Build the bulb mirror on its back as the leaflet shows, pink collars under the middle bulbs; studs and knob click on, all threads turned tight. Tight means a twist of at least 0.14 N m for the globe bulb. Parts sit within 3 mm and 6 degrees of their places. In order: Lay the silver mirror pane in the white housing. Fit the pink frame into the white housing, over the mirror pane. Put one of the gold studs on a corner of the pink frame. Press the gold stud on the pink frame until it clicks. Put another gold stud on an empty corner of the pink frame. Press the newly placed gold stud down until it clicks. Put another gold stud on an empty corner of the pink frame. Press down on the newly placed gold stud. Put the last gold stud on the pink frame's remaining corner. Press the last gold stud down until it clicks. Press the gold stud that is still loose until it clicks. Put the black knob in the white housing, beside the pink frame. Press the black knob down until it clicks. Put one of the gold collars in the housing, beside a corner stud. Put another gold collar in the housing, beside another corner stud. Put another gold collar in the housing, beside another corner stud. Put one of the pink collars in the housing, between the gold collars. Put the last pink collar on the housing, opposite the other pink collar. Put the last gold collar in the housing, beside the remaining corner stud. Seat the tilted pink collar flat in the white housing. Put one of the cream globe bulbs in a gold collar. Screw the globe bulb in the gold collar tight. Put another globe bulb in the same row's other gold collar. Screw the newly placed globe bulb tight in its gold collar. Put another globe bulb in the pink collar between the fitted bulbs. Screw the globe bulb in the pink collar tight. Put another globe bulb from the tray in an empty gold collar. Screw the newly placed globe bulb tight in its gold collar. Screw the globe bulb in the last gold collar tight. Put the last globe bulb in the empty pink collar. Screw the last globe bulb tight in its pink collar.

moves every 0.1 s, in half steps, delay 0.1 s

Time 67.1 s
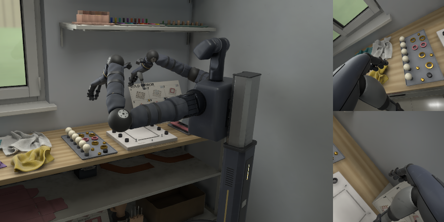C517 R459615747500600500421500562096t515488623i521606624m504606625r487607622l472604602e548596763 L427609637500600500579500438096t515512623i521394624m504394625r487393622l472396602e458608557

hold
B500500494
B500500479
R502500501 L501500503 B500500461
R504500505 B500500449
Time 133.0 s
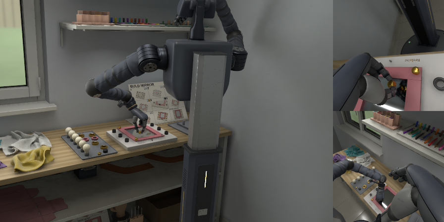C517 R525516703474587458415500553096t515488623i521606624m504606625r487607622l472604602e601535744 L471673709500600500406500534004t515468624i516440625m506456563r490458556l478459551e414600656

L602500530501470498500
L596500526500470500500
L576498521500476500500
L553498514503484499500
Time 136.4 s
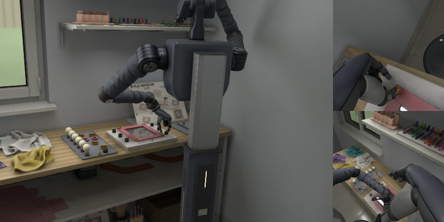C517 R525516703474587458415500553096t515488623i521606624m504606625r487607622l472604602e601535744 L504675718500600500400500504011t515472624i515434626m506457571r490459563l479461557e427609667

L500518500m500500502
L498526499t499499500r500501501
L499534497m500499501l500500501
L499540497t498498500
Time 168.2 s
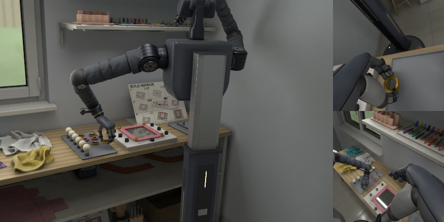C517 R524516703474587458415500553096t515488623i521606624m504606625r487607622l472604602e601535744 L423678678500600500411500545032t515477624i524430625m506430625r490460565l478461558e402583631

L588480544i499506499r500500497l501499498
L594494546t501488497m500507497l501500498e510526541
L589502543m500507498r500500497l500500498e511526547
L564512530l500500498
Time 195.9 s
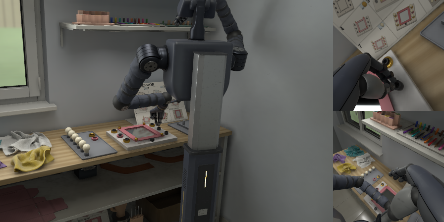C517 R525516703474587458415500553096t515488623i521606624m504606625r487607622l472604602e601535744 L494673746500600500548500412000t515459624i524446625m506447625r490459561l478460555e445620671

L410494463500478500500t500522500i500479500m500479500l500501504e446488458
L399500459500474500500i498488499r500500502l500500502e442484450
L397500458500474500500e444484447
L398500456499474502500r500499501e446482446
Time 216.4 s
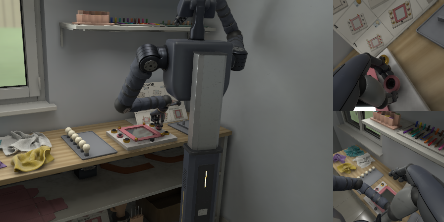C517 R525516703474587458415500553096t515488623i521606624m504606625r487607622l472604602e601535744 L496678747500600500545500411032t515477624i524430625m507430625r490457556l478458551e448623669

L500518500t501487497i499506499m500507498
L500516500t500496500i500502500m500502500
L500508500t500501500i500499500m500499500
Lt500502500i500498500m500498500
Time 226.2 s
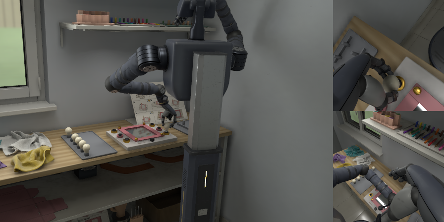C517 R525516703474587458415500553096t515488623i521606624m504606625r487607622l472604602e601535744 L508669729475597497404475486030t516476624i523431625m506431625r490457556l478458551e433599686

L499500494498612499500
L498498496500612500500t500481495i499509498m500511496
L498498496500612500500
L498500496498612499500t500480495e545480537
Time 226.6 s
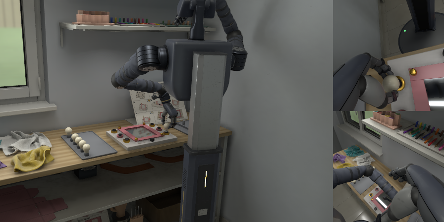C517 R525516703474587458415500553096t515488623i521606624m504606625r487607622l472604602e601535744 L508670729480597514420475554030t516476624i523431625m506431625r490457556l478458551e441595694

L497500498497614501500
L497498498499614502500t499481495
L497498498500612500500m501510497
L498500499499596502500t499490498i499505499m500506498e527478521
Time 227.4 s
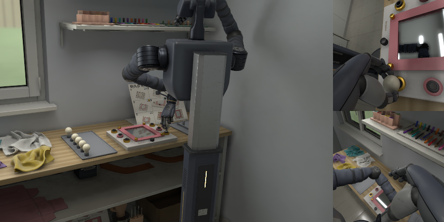C517 R525516703474587458415500553096t515488623i521606624m504606625r487607622l472604602e601535744 L507670729510597522538476589033t516477624i524430625m506430626r490457556l478458551e453588704

L502504501500390500500t500503500e468522476
L502500501500388500500
L504500500500390500500r500501501l500501501
L503500502500390500500t500501500i500499500m500499500r500503503l500500503e455516466
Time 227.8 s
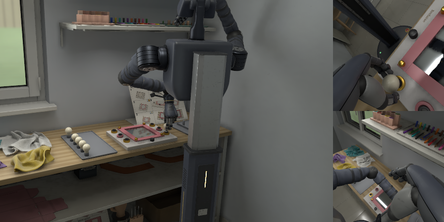C517 R525516703474587458415500553096t515488623i521606624m504606625r487607622l472604602e601535744 L508670729491597522464476590040t516481624i524426625m506426626r490457556l478458551e447593698

L501500503500388500500r500502506l500502505
L501500503500388500500i500499500r500501504l500501503
L501500503500390500500r500500503l501502504
L501498503500390500500r500500502
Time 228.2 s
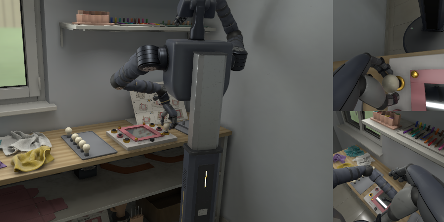C517 R525516703474587458415500553096t515488623i521606624m504606625r487607622l472604602e601535744 L508670729477597508409476533041t515481624i524425625m506425626r490460561l478460555e438597691

L501500503502392501500r500500502l501501503
L501500503502394501500r500500502
L499500502500394500500r500500502
L498500503500392500500t500495500i500505500m500505500r500500502l500500501
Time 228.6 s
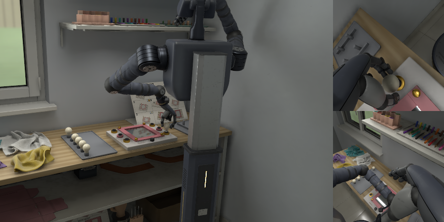C517 R525516703474587458415500553096t515488623i521606624m504606625r487607622l472604602e601535744 L508670729478597489414475456041t515481624i524425625m506425626r490460564l479461559e432601682

L496500502500390500500r500500502
L497500501500400500500i500505500m500505500e524540477
L499500502502432501500i500501500m500501500
L500500500502480501500t501485496i499507498m500507497r500499498l500500498
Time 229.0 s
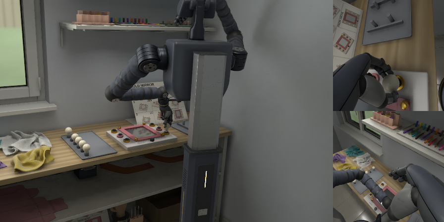C517 R525516703474587458415500553096t515488623i521606624m504606625r487607622l472604602e601535744 L507670729491597477463476410034t515478624i524429625m506429626r490460566l478461560e435611675

L501502498499544502500t503472491i498513496m500513494r500500497l501500497
L504502498499592502500t503474492m500512495r500500497
L504500498500608500500t502479495i499510498m500510497r500500497l501499497
L504500498498610499500t502476493i499511497m500511496r500500497
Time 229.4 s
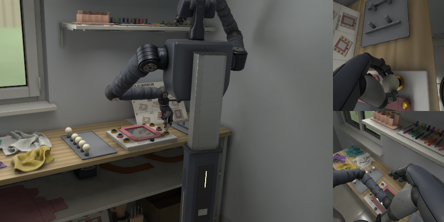C517 R525516703474587458415500553096t515488623i521606624m504606625r487607622l472604602e601535744 L508670729487597479450475417030t516476624i523431625m506431625r490460563l479461557e433608677

L502500497498610499500t502475492i499512497m500512496r500500497l501499498
L503500495501608498500t502477493i499511497m500511496r500500497l500500498
L503500495501608498500t501479494i499510498m500510497l500500498
L500500496498610499500t501480494i499509498m500509497r500499497l500500498
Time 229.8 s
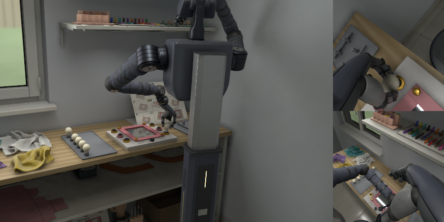C517 R525516703474587458415500553096t515488623i521606624m504606625r487607622l472604602e601535744 L508670729476597495405475480030t516476624i524431625m506431625r490460560l479460554e433598686

L500500496498612499500t501482495i499508498m500508497l500499498
L499500494501614498500t501483495
L499500494501612498500t501484496i499507498m500507498r499499499e542482538
L498500496500612500500l500499499
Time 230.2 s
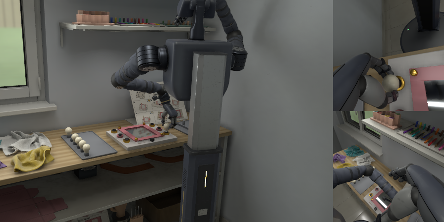C517 R525516703474587458415500553096t515488623i521606624m504606625r487607622l472604602e601535744 L508670729480597515422475558030t516476624i524431625m506431625r490459557l479459552e441595694

L498500496499612502500t501481495i499508498m500508497r500499499
L497500498499612502500t501480494i499509498m500509497r500498499
L496500500500612500500t501479494e537478527
L496500500500604500500t501485497i499507499m500506498r500499500
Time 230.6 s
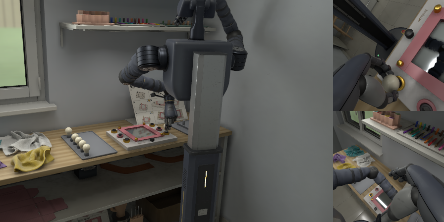C517 R525516703474587458415500553096t515488623i521606624m504606625r487607622l472604602e601535744 L508671729498597524492475597030t516476624i524431625m506431625r490458556l478458551e450591701

L497500498499570502500t500496499i500502499m500502499r500501500
L498500499t500501500i500499500m500499500
L501500498500462500500t499502500i500498500m500498500r500501500
L503500499500412500500t499503500i500497500m500496500e477516484
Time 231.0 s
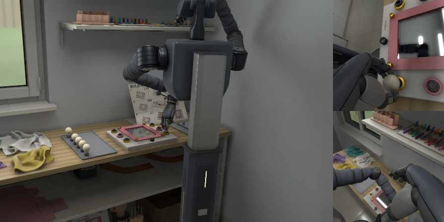C517 R525516703474587458415500553096t515488623i521606624m504606625r487607622l472604602e601535744 L508671729510597522541476588033t516478624i524430625m506430625r490458556l478458551e454588704

L503500499500392500500i500497500
L504500500501388498500i500498500
L503500502501388498500t500501500m500498500r500501502l500501502e456518468
L503500502500388500500t500501500i500499500r500503503l500501503
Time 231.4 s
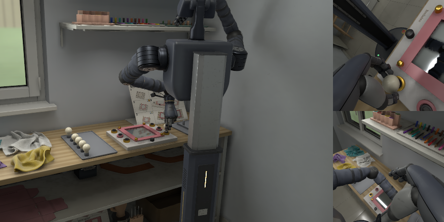C517 R525516703474587458415500553096t515488623i521606624m504606625r487607622l472604602e601535744 L508671729492597523471475592039t515480624i524427625m506426625r490458556l478458551e448592699

L503500502500388500500r500501506l501503504
L503500502501390498500i500498500l501501505e454510465
L501500503501390498500r500500503
L500498504500390500500r500500502l500500503
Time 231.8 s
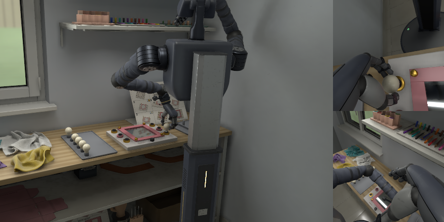C517 R525516703474587458415500553096t515488623i521606624m504606625r487607622l472604602e601535744 L508671729478597510411475539041t515481624i524426625m506425625r490460562l479461555e438595692

L501498503500390500500r500500502
L501500503500392500500r500500502l500500502
L499500502500394500500r500500502
L498500503500394500500t500497500i499503500m500503500r500500502
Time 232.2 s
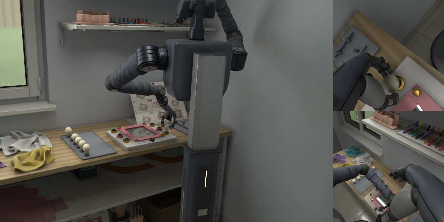C517 R525516703474587458415500553096t515488623i521606624m504606625r487607622l472604602e601535744 L508671729477597490411475461041t515481624i524425625m506425625r490460564l478461558e432599684

L498500503500392500500t500496500i499504500m500504500
L496500502500392500500m500504500
L497500501502420501500t500497500i500504500m500504500
L500500500502458501500t500501500i500501500m500500501
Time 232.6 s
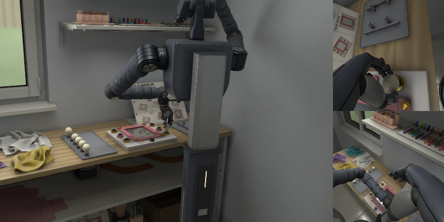C517 R525516703474587458415500553096t515488623i521606624m504606625r487607622l472604602e601535744 L508671729492597477467475409035t515478624i523428625m506428625r490460566l478461559e434609676

L500502500500482500500t501489498i500504499m500505498r500500499l500500499
Lt502476494i499509498m500511496r500500497l500500497
L500500500499500502500t504466488i498515496m499516494l501500497
L500500500r500500497
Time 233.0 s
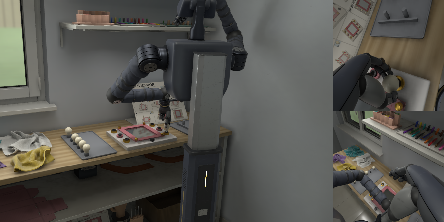C517 R525516703474587458415500553096t515488623i521606624m504606625r487607622l472604602e601535744 L508671729497597476486476404031t515476624i524430625m506430625r490460565l478461558e436612675

Lt504467488i498516496m499517494r500500497l501499498
L499500502500506500500t503470489i499515496m500515494r500500497l500500498
L502502501500542500500t503473491i499513497m500514495r500500497l500500498
L503502499500586500500t502477494i499510498m500511497r500500497l500500498e474456524
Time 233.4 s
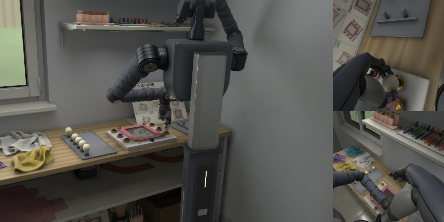C517 R525516703474587458415500553096t515488623i521606624m504606625r487607622l472604602e601535744 L508670729496597476485476404029t515475624i523431625m506431625r490460562l479460555e436612675

L504502498500608500500t501482495i499508498m500509497l500499498
L504502498501610498500t500485497i499506499m500507498r500499498l500499498
L502502497501608498500t500489497i499505499m500505498l500499498
L502502497500608500500t500490498m500505499r499499498
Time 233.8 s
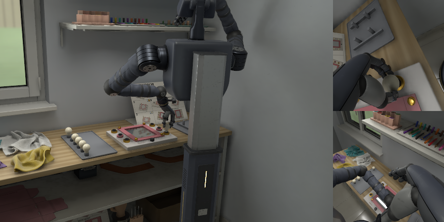C517 R525516703474587458415500553096t515488623i521606624m504606625r487607622l472604602e601535744 L508671729481597485424475439030t516476624i524431625m506431625r491460558l479459553e432602681

L500502496498608499500t500489497r499499499l500499499
L500502496498606499500t500483496i499507499m500508498r499499499
L500502496498608499500t500480495i499509498m500509497r500498499
L499502494500612500500
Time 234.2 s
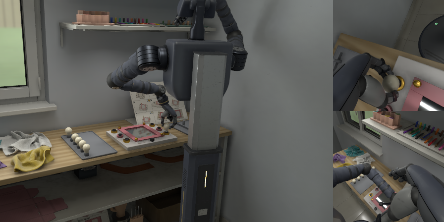C517 R525516703474587458415500553096t515488623i521606624m504606625r487607622l472604602e601535744 L508671729475597501403475503031t516476624i524430625m506431625r490459557l478458551e435595690

L499502494500612500500
L498502496497612501500t499482495i499508498e548484537
L498502496497612501500
L497502498500612500500t499483496i499507498m500508497
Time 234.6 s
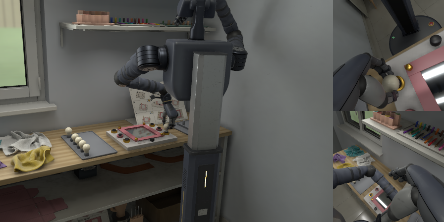C517 R525516703474587458415500553096t515488623i521606624m504606625r487607622l472604602e601535744 L508671729487597520446476580030t516476624i524431625m506431625r490457556l478458551e444592697

L497502498500612500500m500507498e541480530
L498502499499612502500t500485497i499506499
L498502499499586502500t500493499i500503500m500503499
L500500500499548502500t501500500i500499500m500499500
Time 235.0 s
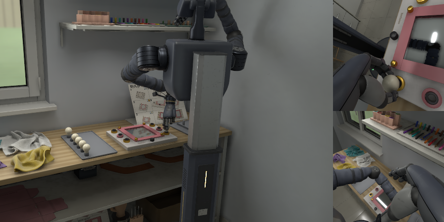C517 R525516703474587458415500553096t515488623i521606624m504606625r487607622l472604602e601535744 L507671729507597524524475594030t515476624i524431625m506431625r490457556l478458551e453588703

L501502498499488502500t500502500i500499500m500498500
L504502498500428500500t499503500i500497500m500497500
L504502498500398500500t499504500i500496500m500496500e472518481
L503500499500390500500
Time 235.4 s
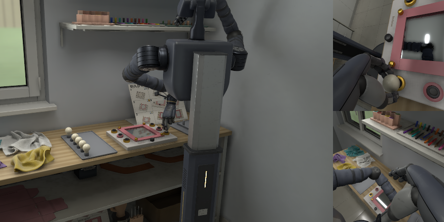C517 R525516703474587458415500553096t515488623i521606624m504606625r487607622l472604602e601535744 L508671729507597523528476593034t516478624i524429625m506429625r490457556l478458551e453589703

L503498502500388500500i500499500
L503498502500388500500m500499500r500501502l500500502
L503500502500390500500i500499500r500502506l501502505e454510467
L502500501500390500500r500501504l500502503
